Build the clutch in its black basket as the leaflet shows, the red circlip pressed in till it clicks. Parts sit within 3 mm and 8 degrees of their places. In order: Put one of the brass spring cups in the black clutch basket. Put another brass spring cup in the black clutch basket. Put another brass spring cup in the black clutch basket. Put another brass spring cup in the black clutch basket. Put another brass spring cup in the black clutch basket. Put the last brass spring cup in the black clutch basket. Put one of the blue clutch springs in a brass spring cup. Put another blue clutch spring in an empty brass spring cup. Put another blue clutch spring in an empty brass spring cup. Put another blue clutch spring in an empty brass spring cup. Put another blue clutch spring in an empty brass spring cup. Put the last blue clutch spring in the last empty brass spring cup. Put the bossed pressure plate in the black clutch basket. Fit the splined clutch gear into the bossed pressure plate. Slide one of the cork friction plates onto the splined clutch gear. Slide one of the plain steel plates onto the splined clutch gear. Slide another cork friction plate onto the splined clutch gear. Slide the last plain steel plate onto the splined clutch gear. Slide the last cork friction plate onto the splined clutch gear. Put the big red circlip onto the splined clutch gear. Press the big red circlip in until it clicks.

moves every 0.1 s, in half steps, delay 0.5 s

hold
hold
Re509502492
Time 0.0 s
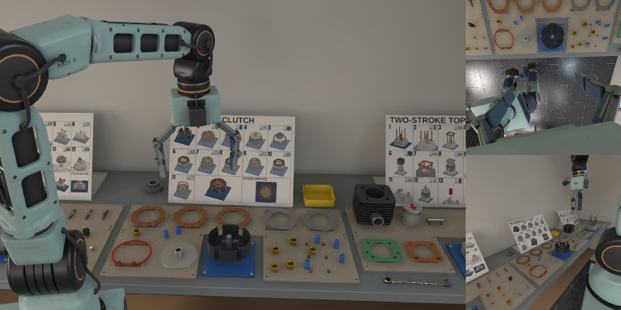C528 R481619450501600500598499519138e426540383

Re517504487
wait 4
B500496496
B500490491
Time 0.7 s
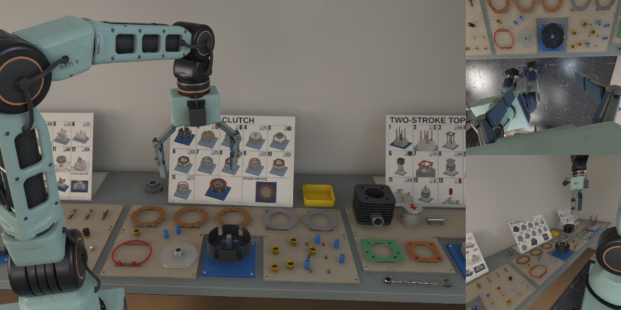C528 R481619450501600500598499519138e429540381

B499483485
B499478481
B498473476
B498469473
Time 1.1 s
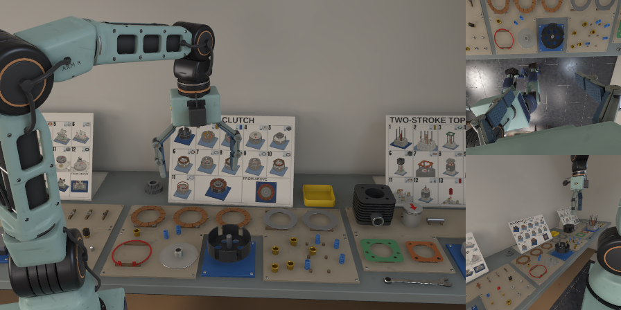C528 R482619450501600500598499518138e429540381

B498466471
B498465470
B498466470
B498467470
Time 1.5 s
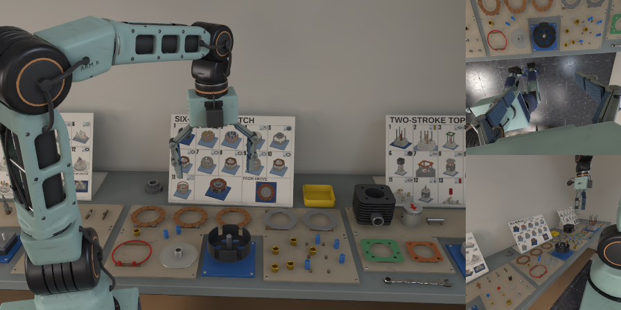C528 R492619448501600500599499514138e435540381

B498469472
B499471475
B499475478
B499481483
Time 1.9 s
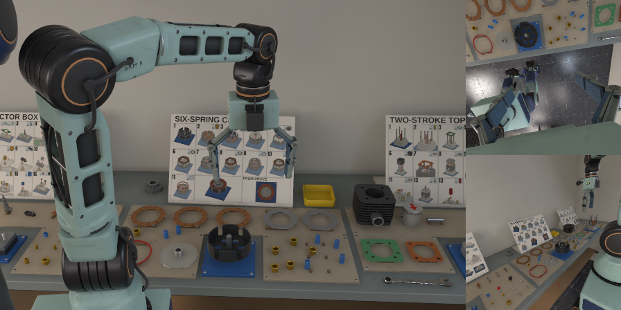C528 R512619443501600499600499505138e448540382

B499487488
B500493494
hold
hold
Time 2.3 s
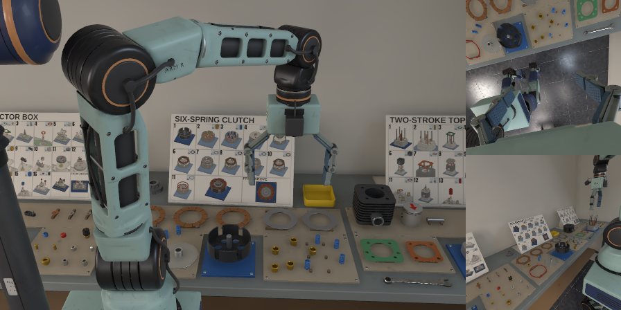C528 R532619437500600500600500496138e464540381

hold
hold
hold
R500490500500500500460
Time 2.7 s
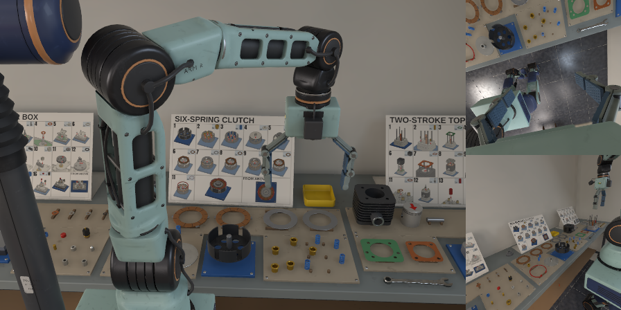C528 R536619435500600499600500494138e468540380

R498482503500498500460
R495494516500494500460
R490518533500486500460
R481554565500472500460
R475586592500460500460
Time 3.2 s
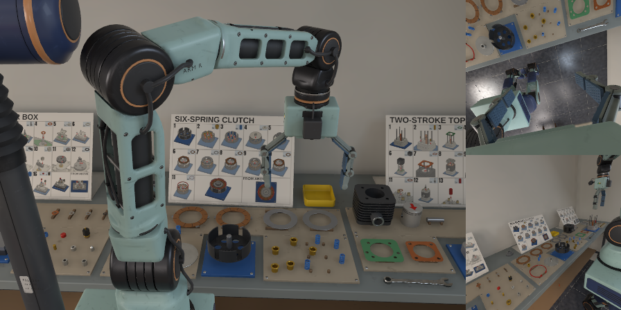C528 R536619435501600499600499494138e468540380

R470610608500454500460
R469620609502454501460
R476622590503462499470
R483624566503470499500
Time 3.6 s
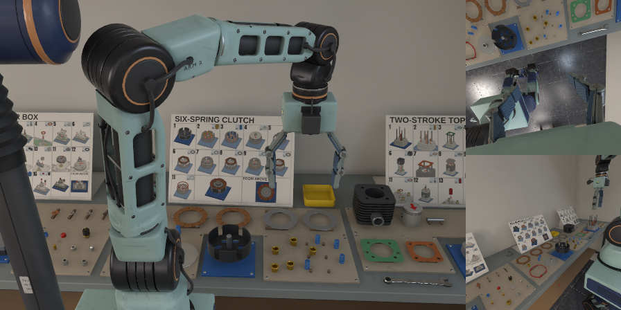C528 R535618438501600499600499499106e468540382

R491624536503484499500
R498624515504494498500
R501626503
R503620499
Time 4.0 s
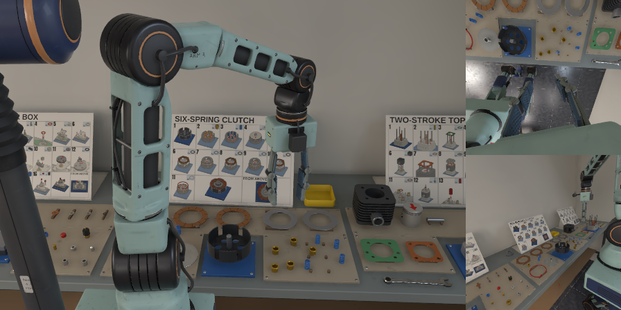C528 R529640460500600499595501531048e468540406

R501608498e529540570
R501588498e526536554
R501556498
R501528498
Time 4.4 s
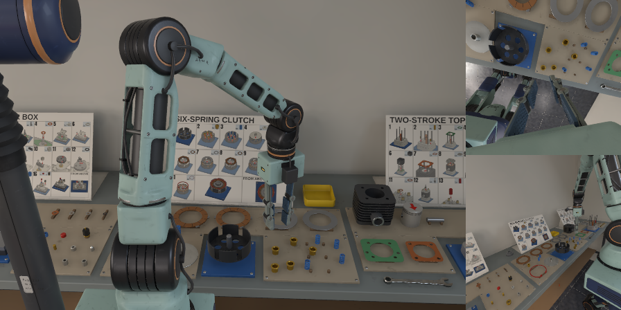C528 R527670469500600499589501545033e470548433

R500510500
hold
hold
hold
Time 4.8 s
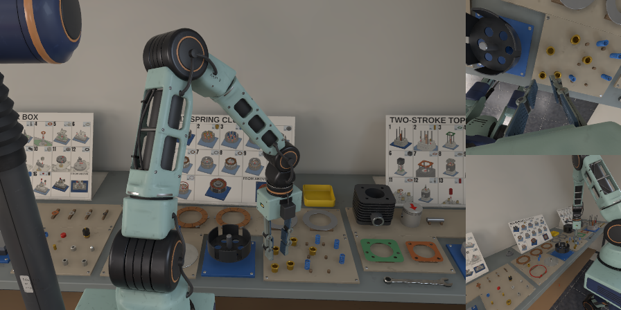C528 R527692469500600499590500545033e476555445

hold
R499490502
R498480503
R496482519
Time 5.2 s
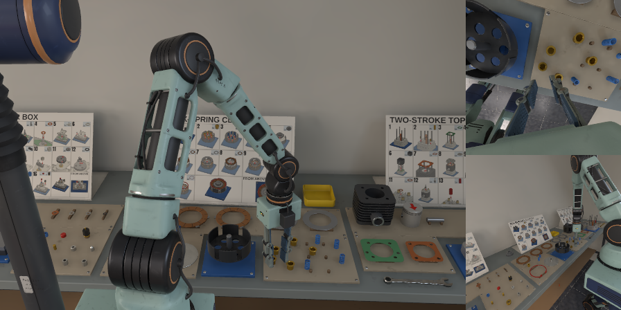C528 R527694469500600500590500544033e477556445

R492490534
R491496536
R495500529
R498510515
R499516506
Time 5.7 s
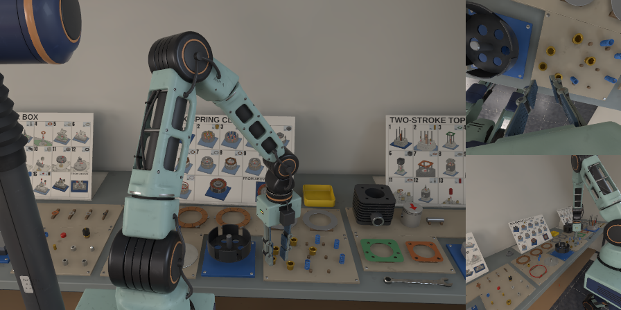C528 R527691470500600500590499544033e475555444

R500512500
hold
hold
hold
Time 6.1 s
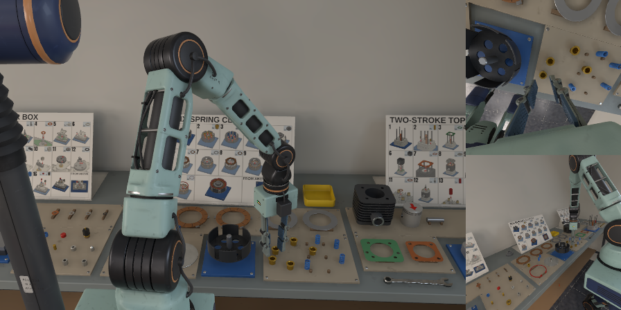C528 R525691476501600500590500544033e474556446

hold
R501512498
R501524498
R500530500
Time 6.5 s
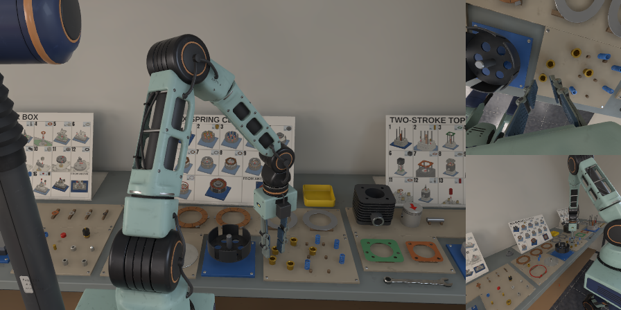C528 R525693477500600500590500545033e475557448

R498528499
R500516500
hold
hold
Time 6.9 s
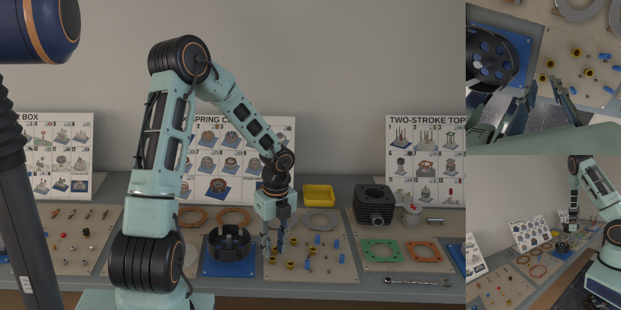C528 R525695477501600500590500544033e475558448

hold
R500500500499500502486
hold
hold
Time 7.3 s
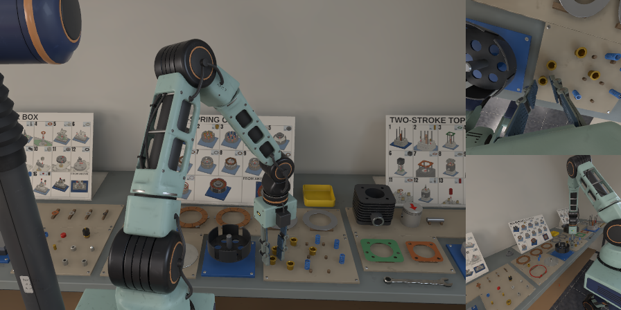C528 R525699477500600500590500544033e477560451

hold
hold
hold
R500492500
R500478500e487490490
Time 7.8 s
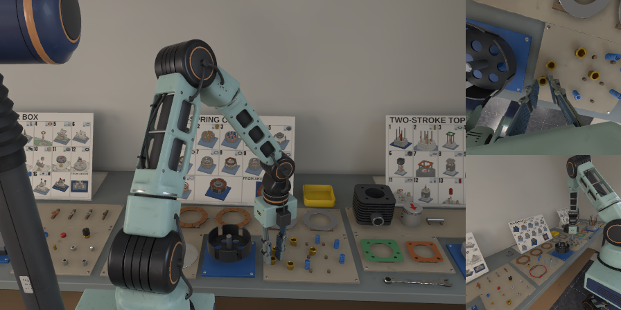C528 R525699477500600500590500544022e478560451

R496450500e473476475
R488424505e464464458
R464412514e452458447
R439416525500500500500e446460446
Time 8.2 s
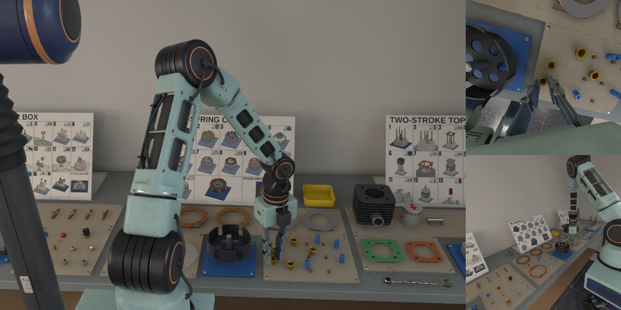C528 R525699477500600500590501544022e478560451

R411442534e445470455
R394470540e450484471
R395490541e455494486
R407496536
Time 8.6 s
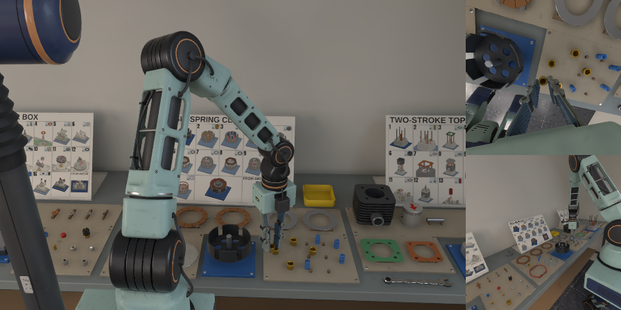C528 R522684478500600500590500544022e470553443

R440500523
R467502513
R487510506
R496516502
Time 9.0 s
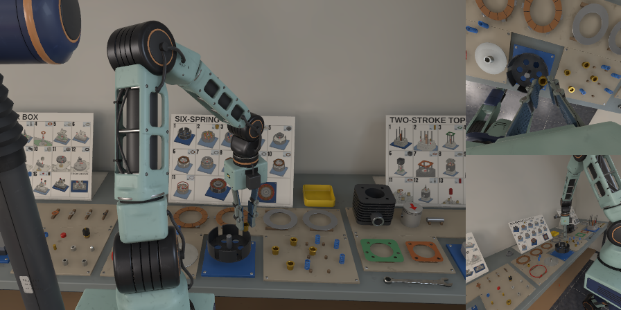C528 R504676485500600500590500544022e461549436

R500512500
hold
R501500498
hold
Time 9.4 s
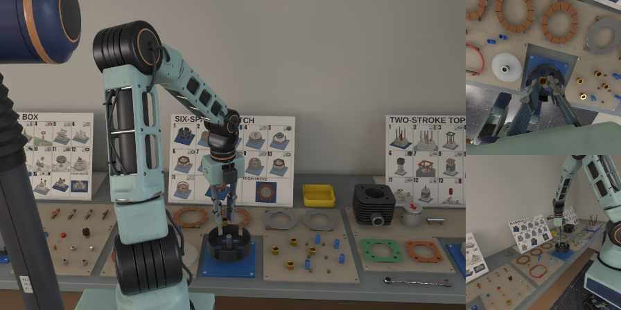C528 R493676490500600500590500544022e455548435

hold
hold
R500508500
R503518499
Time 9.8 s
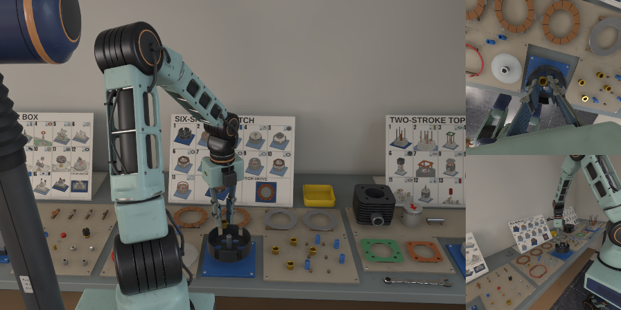C528 R493678490500600500590500544022e455549436

R503538499
R500550500
R500544500
R500526500
R500510500
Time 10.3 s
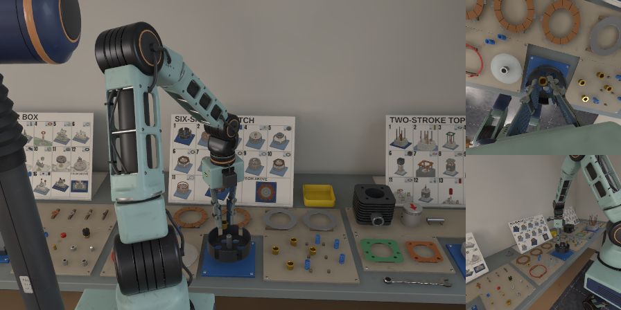C528 R493680490500600500590500544022e455550438

hold
hold
R500500500
hold
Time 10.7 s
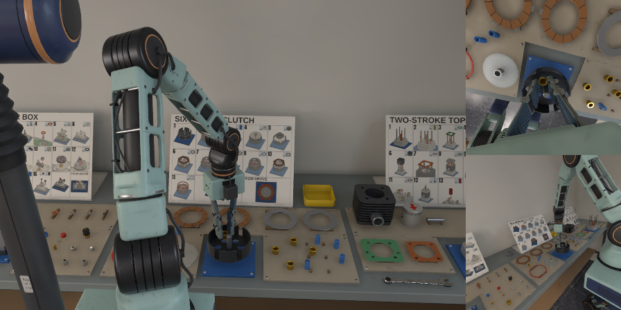C528 R493688490500600500590500544022e456553443

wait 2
R499502502
R499504502
R500508500
R500510500
R500510500
R500510500
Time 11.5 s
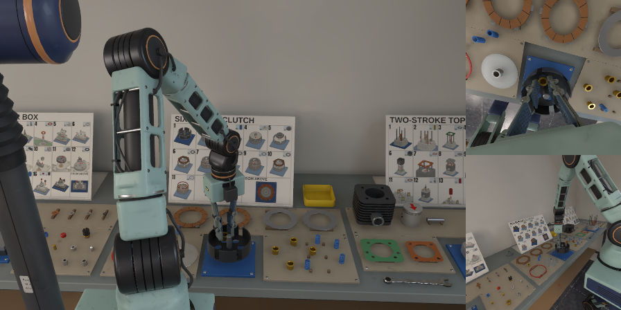C528 R493689490500600500590500544021e456554444

R500510500
R500508500
hold
hold
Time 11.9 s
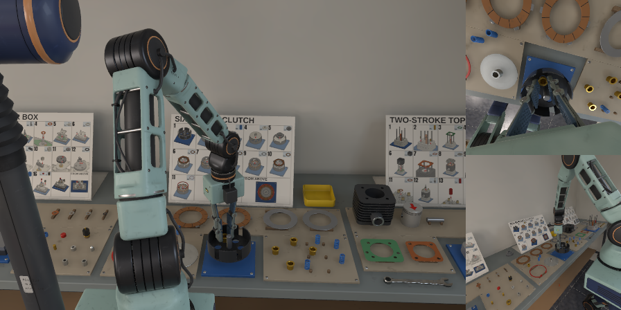C528 R493691490500600500590500545021e457554445

hold
R500500500500500500506
hold
hold
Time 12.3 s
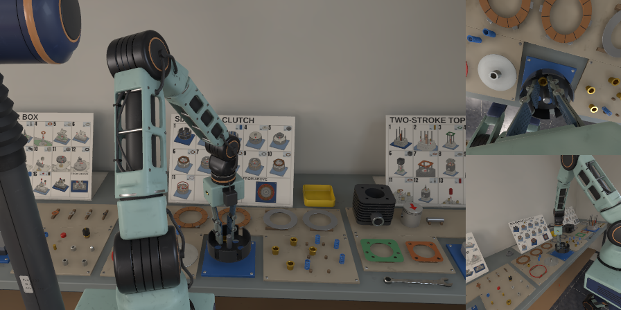C528 R493692490500600500590500544021e457555447

hold
hold
hold
R500488500
R500474500
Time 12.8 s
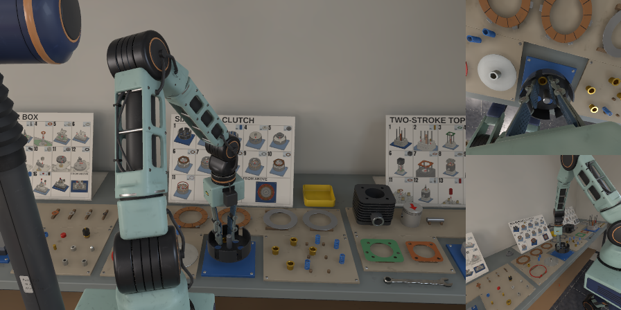C528 R493692490500600500590500544027e457555446

R498454499
R500444500e489480463
R503456499
R507478500
R526492499
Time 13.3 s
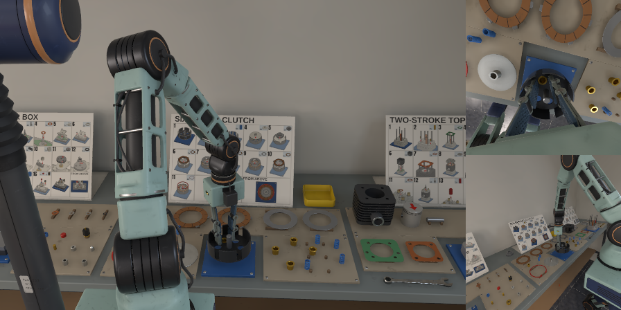C528 R493691490500600500590500544027e457554445

R549498499
R584502498
R609504499500498500500
R615510497
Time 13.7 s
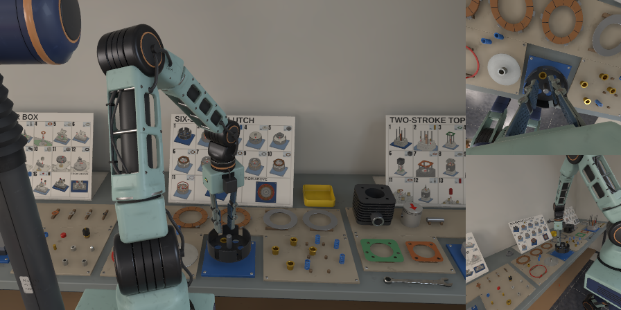C528 R493681490500600500590500544027e455551439

R608522498e551532543
R577546498
R547562499
R521552500
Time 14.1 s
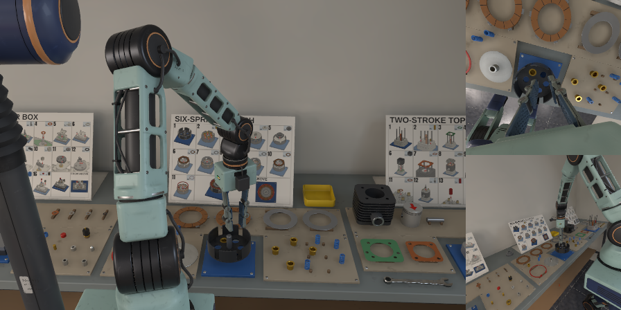C528 R507681490500600500590500545027e463553443

R505534499
R498514499
hold
R500500500
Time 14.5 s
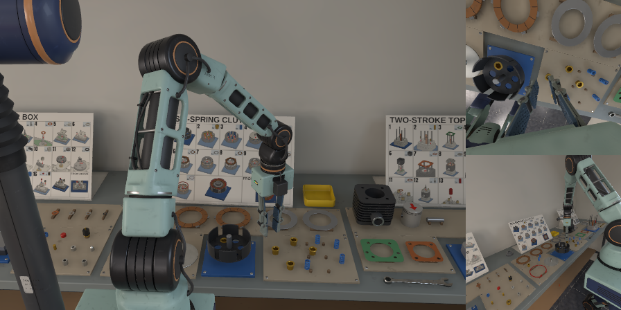C528 R525686489499600499589501545027e472559450

R500500500
hold
hold
R500510500500498500506
